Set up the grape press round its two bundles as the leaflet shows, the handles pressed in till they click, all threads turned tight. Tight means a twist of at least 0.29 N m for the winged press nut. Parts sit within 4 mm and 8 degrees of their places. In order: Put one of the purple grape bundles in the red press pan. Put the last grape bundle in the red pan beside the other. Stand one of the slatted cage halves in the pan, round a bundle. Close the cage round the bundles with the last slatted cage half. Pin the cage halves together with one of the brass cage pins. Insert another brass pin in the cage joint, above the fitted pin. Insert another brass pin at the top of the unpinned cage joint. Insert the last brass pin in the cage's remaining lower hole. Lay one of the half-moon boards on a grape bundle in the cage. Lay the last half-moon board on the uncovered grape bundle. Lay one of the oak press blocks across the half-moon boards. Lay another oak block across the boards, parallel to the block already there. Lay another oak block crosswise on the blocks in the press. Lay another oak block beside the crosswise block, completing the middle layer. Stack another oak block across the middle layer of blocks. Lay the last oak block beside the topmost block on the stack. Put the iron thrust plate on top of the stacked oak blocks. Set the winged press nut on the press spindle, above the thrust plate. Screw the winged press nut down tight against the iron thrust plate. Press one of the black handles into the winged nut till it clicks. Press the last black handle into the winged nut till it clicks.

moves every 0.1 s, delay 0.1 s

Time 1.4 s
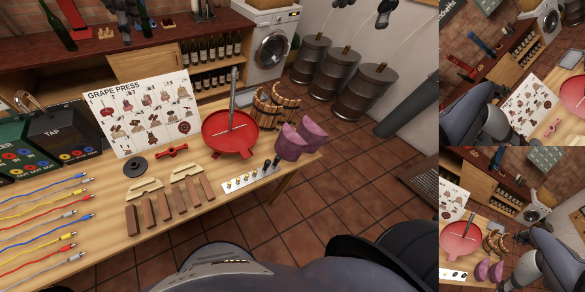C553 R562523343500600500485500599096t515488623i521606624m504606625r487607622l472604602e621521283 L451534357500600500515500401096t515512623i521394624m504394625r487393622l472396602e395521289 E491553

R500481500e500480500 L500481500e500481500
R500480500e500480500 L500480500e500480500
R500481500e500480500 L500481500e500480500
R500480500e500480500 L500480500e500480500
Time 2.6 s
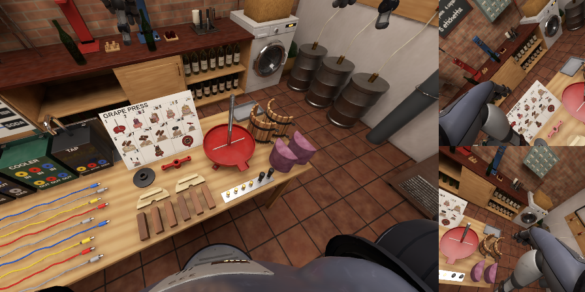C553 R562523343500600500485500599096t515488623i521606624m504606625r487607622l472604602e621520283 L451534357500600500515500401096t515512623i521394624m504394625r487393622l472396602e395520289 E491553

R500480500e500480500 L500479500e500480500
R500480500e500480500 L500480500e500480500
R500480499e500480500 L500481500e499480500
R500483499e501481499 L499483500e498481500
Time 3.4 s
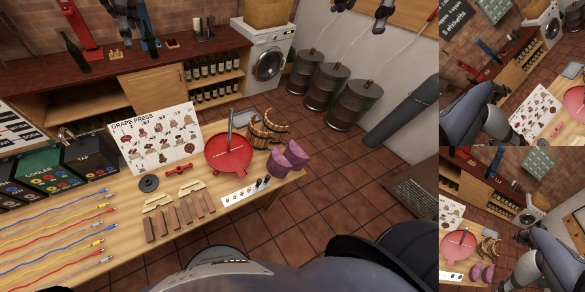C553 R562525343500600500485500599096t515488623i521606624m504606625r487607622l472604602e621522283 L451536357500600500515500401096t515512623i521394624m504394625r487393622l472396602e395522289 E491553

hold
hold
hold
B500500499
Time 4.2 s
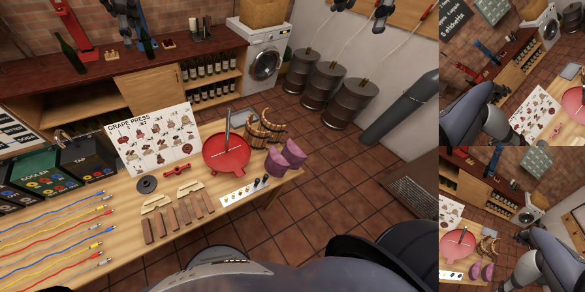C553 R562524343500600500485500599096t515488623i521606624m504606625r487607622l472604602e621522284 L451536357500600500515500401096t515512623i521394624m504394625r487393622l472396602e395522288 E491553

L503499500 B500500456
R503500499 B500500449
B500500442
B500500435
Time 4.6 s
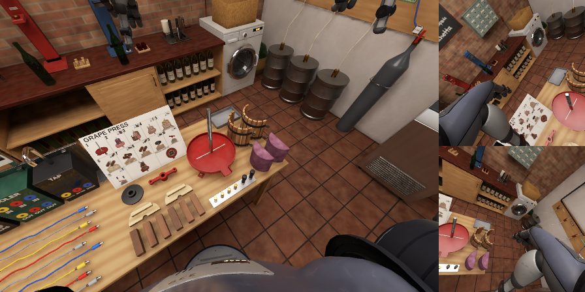C553 R562524343500600500485500599096t515488623i521606624m504606625r487607622l472604602e620522285 L451536357500600500515500401096t515512623i521394624m504394625r487393622l472396602e394522287 E491553

R500499499 L500500500 B500500430
L501500500 B500500426
B500500423
R501500499 B500500420
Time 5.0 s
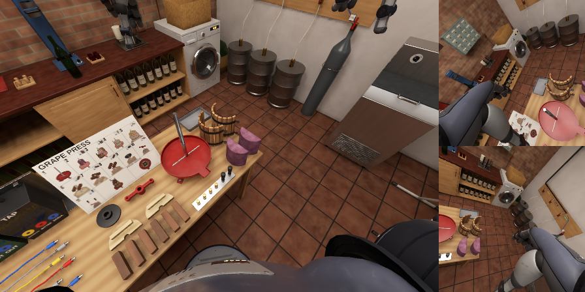C553 R562524343500600500485500599096t515488623i521606624m504606625r487607622l472604602e620522286 L451536357500600500515500401096t515512623i521394624m504394625r487393622l472396602e393522286 E491553

B500500419
B500500420
B500500422
B500500425
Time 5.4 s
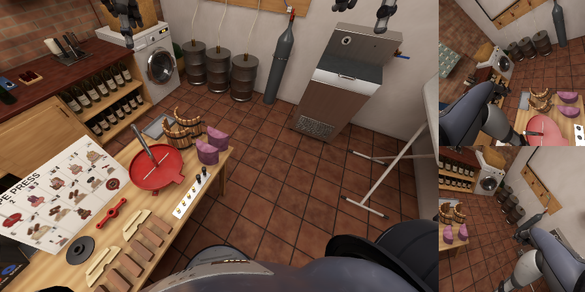C553 R562524343500600500485500599096t515488623i521606624m504606625r487607622l472604602e619522286 L451536357500600500515500401096t515512623i521394624m504394625r487393622l472396602e393522286 E491553

B500500429
B500500434
B500500440
B500500448
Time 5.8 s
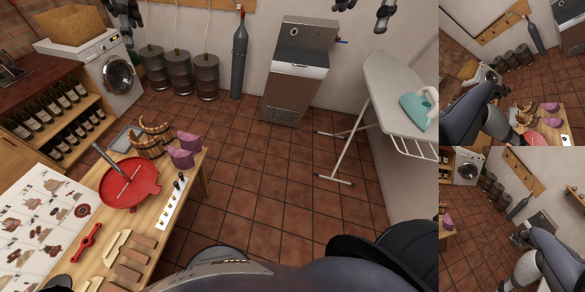C553 R562524343500600500485500599096t515488623i521606624m504606625r487607622l472604602e620522285 L451536357500600500515500401096t515512623i521394624m504394625r487393622l472396602e394522287 E491553

B500500456
R498499500 L498500499 B500500464
B500500473
L498500499 B500500483
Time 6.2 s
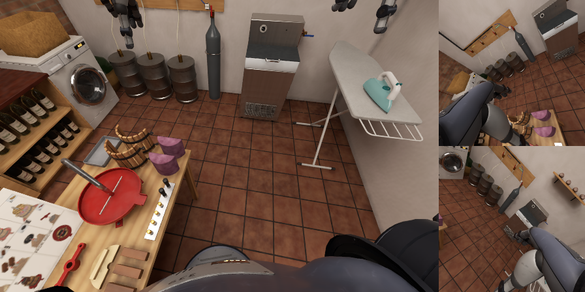C553 R562524343500600500485500599096t515488623i521606624m504606625r487607622l472604602e621522284 L451536357500600500515500401096t515512623i521394624m504394625r487393622l472396602e394522288 E491553

R497500500 L497500499
B505500499
B514500501
B526500501
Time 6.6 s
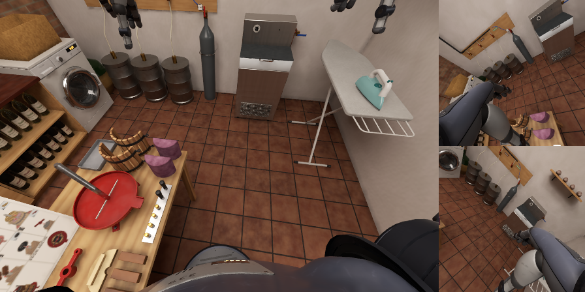C553 R562524343500600500485500599096t515488623i521606624m504606625r487607622l472604602e621522283 L451536357500600500515500401096t515512623i521394624m504394625r487393622l472396602e395522289 E491553

B536500500
L500503508 B545500500
B552500500
B558500500
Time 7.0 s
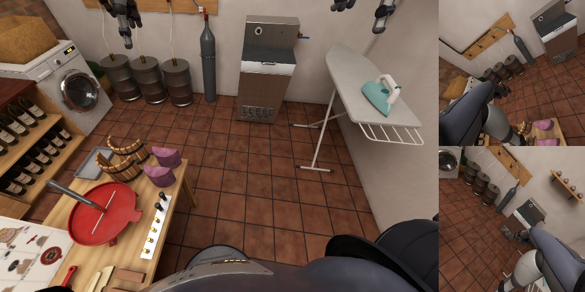C553 R562524343500600500485500599096t515488623i521606624m504606625r487607622l472604602e622522280 L451536357500600500515500401096t515512623i521394624m504394625r487393622l472396602e395522287 E491553

B562500499
B563500499
R500500501 B562500499
B560500500
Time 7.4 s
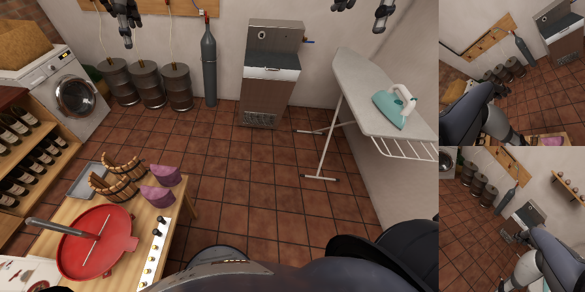C553 R562524343500600500485500599096t515488623i521606624m504606625r487607622l472604602e622522280 L451536357500600500515500401096t515512623i521394624m504394625r487393622l472396602e395522286 E491553

B556500500
B550500500
B542500499
B532500499
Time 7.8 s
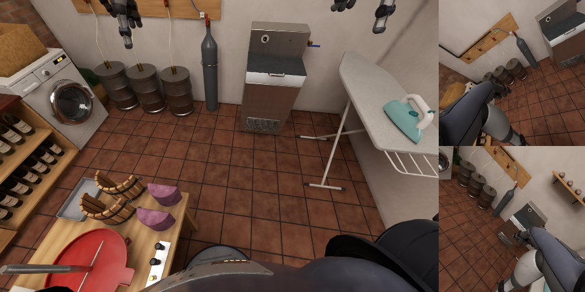C554 R562525343500600500485500599096t515488623i521606624m504606625r487607622l472604602e622521280 L451536356500600500515500401096t515512623i521394624m504394625r487393622l472396602e395522286 E491553

B521500500
B510500500
B503500503
B500500509
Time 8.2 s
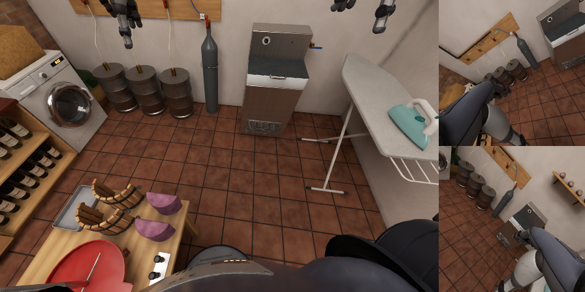C554 R562525343500600500485500599096t515488623i521606624m504606625r487607622l472604602e621521282 L451536356500600499515499401096t515512623i521394624m504394625r487393622l472396602e395522288 E491553

B499500518
B499500526
R497500503 B500500534
L497501502 B500500542
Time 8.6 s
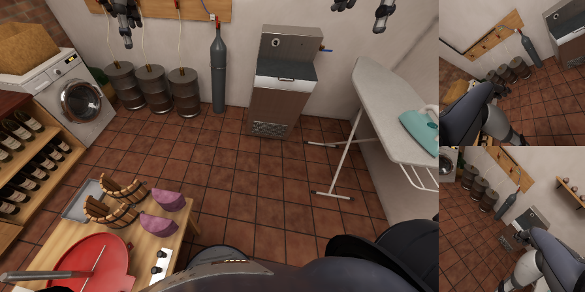C553 R562524343500600500485500599096t515488623i521606624m504606625r487607622l472604602e622522282 L451536357500600500515500401096t515512623i521394624m504394625r487393622l472396602e395522291 E491553

R498500500 B500500549
B500500555
R499499498 L499499497 B500500561
B500500566
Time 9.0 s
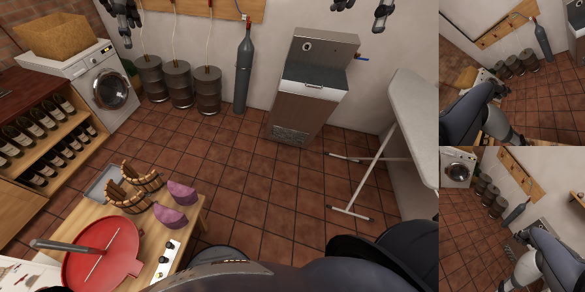C553 R562524343500600500485500599096t515488623i521606624m504606625r487607622l472604602e622521280 L451536357500600500515500401096t515512623i521394624m504394625r487393622l472396602e396522292 E491553

B500500571
R499500501 B500500575
L499500500 B500500578
B500500580
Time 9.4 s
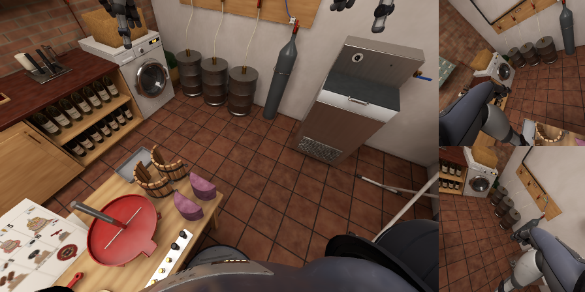C553 R562524344500600500485500599096t515488623i521606624m504606625r487607622l472604602e623521279 L451536356500600500515500401096t515512623i521394624m504394625r487393622l472396602e397522292 E491553

B499500582
B499500583
B500500582
R499500499 B500500581
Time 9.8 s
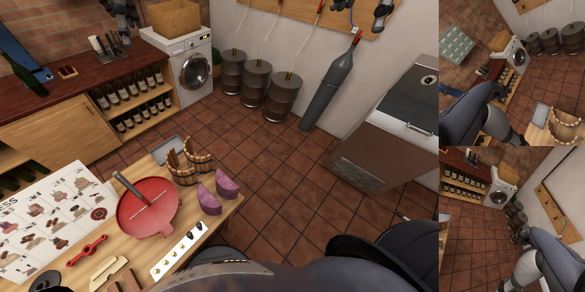C553 R562524344500600500485500599096t515488623i521606624m504606625r487607622l472604602e623521279 L450536356500600500515500401096t515512623i521394624m504394625r487393622l472396602e397522292 E491553

L500500500 B500500579
B500500577
B500500573
B500500569
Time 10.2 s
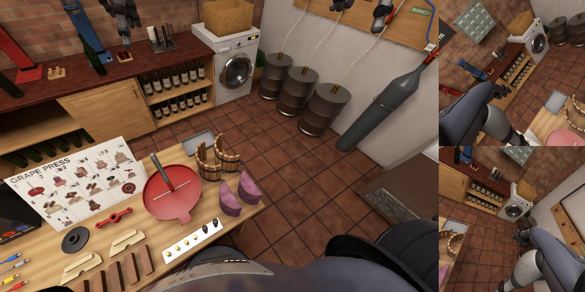C553 R561524344500600500485500599096t515488623i521606624m504606625r487607622l472604602e623521280 L450536356500600500515500401096t515512623i521394624m504394625r487393622l472396602e397522292 E491553

B500500564
R502500499 B500500558
B500500551
B500500544
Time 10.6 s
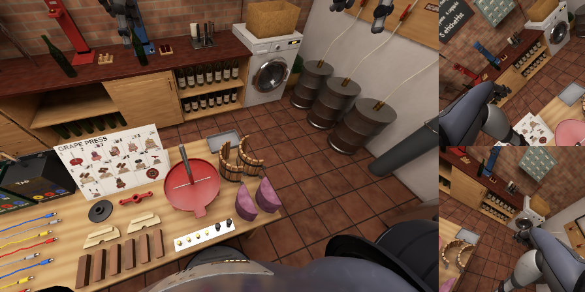C553 R562524344500600500485500599096t515488623i521606624m504606625r487607622l472604602e623521281 L450536356500600500515500401096t515512623i521394624m504394625r487393622l472396602e396522291 E491553

L502500500 B500500537
B500500530
R501499499 B500500522
B500500513
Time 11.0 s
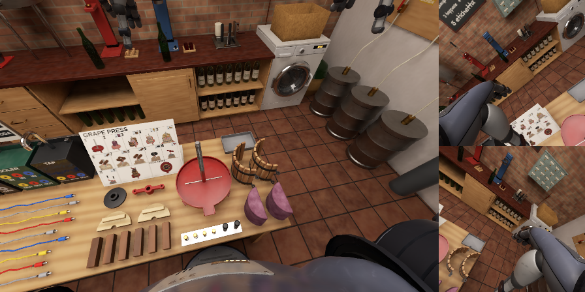C553 R562524344500600500485500599096t515488623i521606624m504606625r487607622l472604602e622521282 L451536357500600500515500401096t515512623i521394624m504394625r487393622l472396602e396522290 E491553

R502500499 L502499500 B500500505
hold
hold
hold
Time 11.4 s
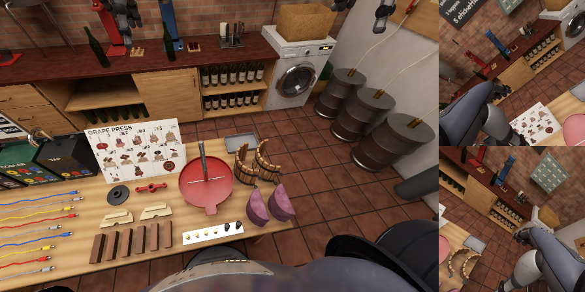C553 R562524343500600500485500599096t515488623i521606624m504606625r487607622l472604602e621522283 L451536357500600500515500401096t515512623i521394624m504394625r487393622l472396602e395522289 E491553

hold
hold
E506501
E521504
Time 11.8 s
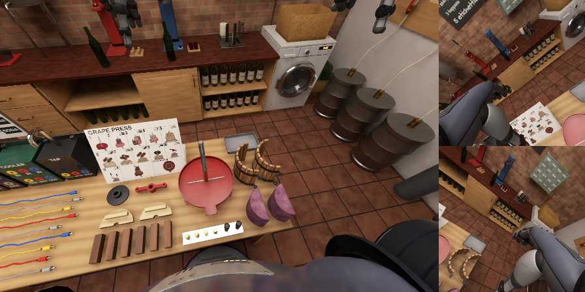C553 R562524343500600500485500599096t515488623i521606624m504606625r487607622l472604602e621522283 L451536357500600500515500401096t515512623i521394624m504394625r487393622l472396602e395522289 E491553

E535507
E535507
hold
hold
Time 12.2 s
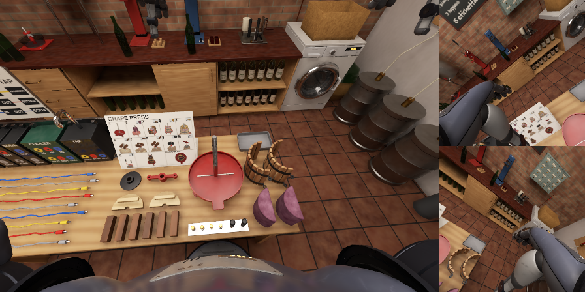C555 R576524335500600500498500600096t515488623i521606624m504606625r487607622l472604602e627521267 L467535362500600500502500400096t515512623i521394624m504394625r487393622l472396602e403521302 E499555

hold
hold
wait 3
Lm500501500
Li498500500m500515500r500508501l500501501
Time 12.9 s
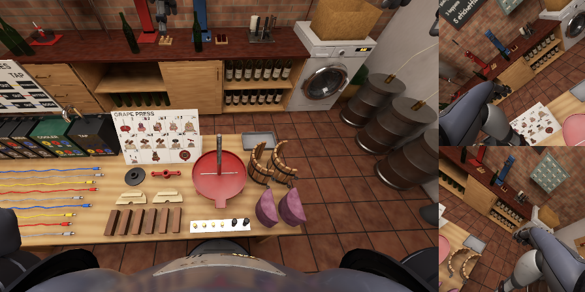C555 R578524333500600500500500600096t515488623i521606624m504606625r487607622l472604602e628521265 L470535363500600500500500400096t515512623i521394624m504394625r487393622l472396602e405521304 E500555

Li496500500m500547485r500538496l502520507
Li495500500m501554465r502563471l505552498
Lm502540454r502552450l507562471
Li498500500m502516466r502524452l505539452
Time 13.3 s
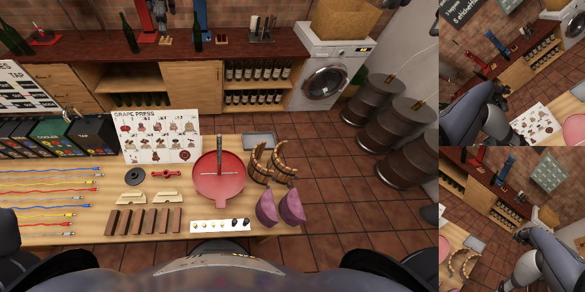C555 R578524333500600500500500600096t515488623i521606624m504606625r487607622l472604602e628521265 L470535363500600500500500400076t515512623i517395624m505447600r488449605l475436606e405521304 E500555

Lr501504474l502512464
Lm501501494l500499484
hold
Lr500500499l500499497
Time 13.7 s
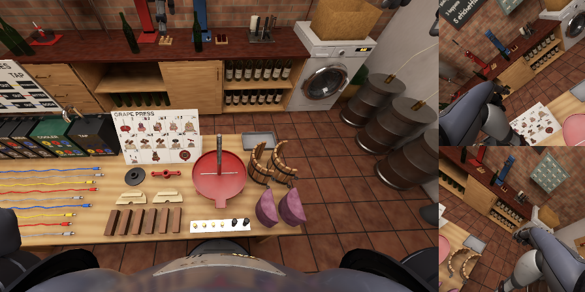C555 R578524333500600500500500600096t515488623i521606624m504606625r487607622l472604602e628521265 L470535363500600500500500400072t515512623i515394624m507456574r490460567l478461561e405521304 E500555

R498500500500500501500
R496501502500501503500
R493503503500501505500
R490503504500501507500
R487504505500502510500
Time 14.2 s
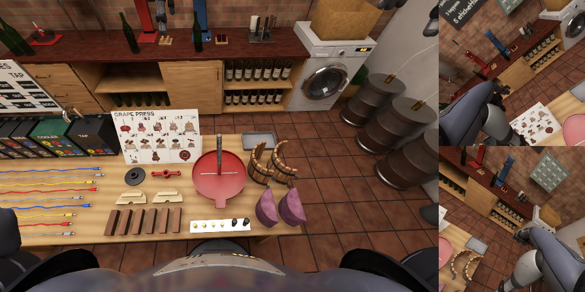C555 R576524334496600500501500600096t515488623i521606624m504606625r487607622l472604602e628522265 L470535363500600500500500400072t515512623i515394624m507456574r490460566l478460560e405521305 E500555

R483505507500503512500
R481505507499503514500e500508507
R478505507498504517500e500510508
R476505508497505519500e501511507
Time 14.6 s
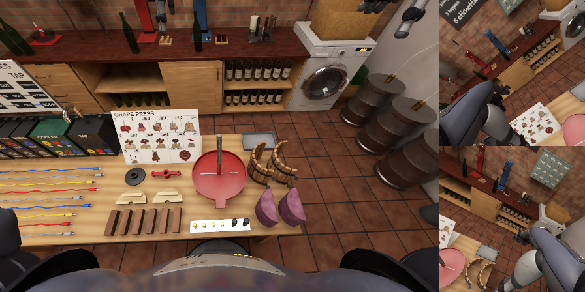C555 R568526337479598500505501600096t515488623i521606624m504606625r487607622l472604602e628524267 L470535363500600500500500400072t515512623i515394624m507456574r490460566l478460560e405521305 E500555

R474504508497506521500e501512507
R473503507495506524500e501512506
R472502507493507526500e501514506
R472500507491508528500e501516507
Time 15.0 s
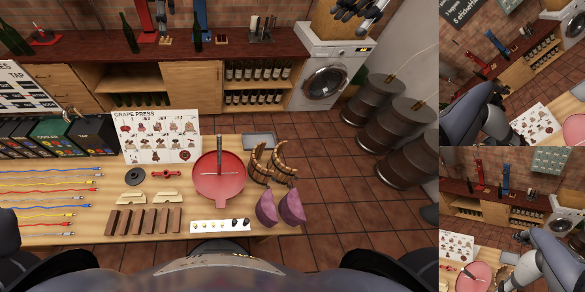C555 R556528340449586498511510599096t515488623i521606624m504606625r487607622l472604602e628529270 L470535363500600500500500400072t515512623i515394624m507456574r490460566l478460560e405521304 E500555

R472498506489509530500e501516506
R474496506487509532500e502517504
R476494507485510534500e502520504
R479492508482510536500e501519504
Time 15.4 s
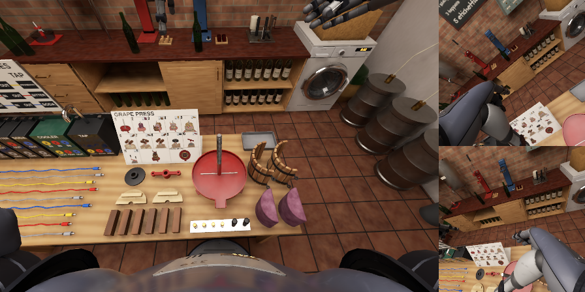C555 R542526343416554495515532594096t515488623i521606624m504606625r487607622l472604602e628535273 L470535363500600500500500400072t515512623i515394624m507456574r490460566l478460560e405521304 E500555

R484490508479510537500e501520503
R488489509476510538500e501520502
R493489511473510539500e502522500
R499488513471510541500e501524500 Le500501500
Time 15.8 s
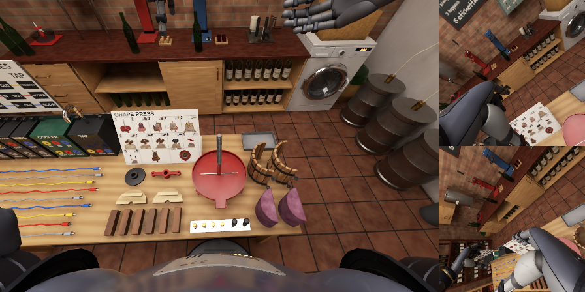C555 R534520347400501501501564577096t515488623i521606624m504606625r487607622l472604602e628544275 L470535363500600500500500400072t515512623i515394624m507456574r490460566l478460560e405521304 E500555

R504487514470509543500e500525499
R508486514471507545500e500524498
R510484512474505546500e500522497
R511481507479504544500e499519498
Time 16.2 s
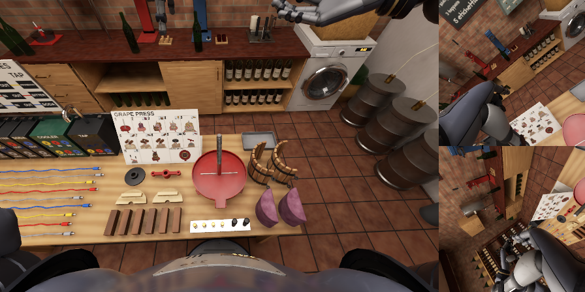C555 R536511354420446526460580545096t515488623i521606624m504606625r487607622l472604602e629554274 L470535363500600500500500400072t515512623i515394624m507456574r490460566l478460560e405521304 E500555

R511479501485503540500e499517498
R511479496490502538500
R511481493493501536500
R511488492494500536500
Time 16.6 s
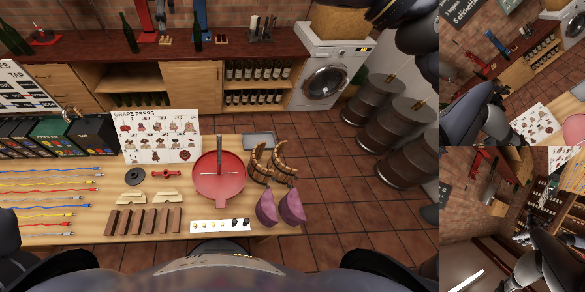C555 R543501356466418546419550531096t515488623i521606624m504606625r487607622l472604602e628561273 L470535363500600500500500400072t515512623i515394624m507456574r490460566l478460560e405521304 E500555

R511498494492498537500e492522506
R511515501486494541500e489526507
R508538509479489546500e484536507
R502563516473484549500e479546505
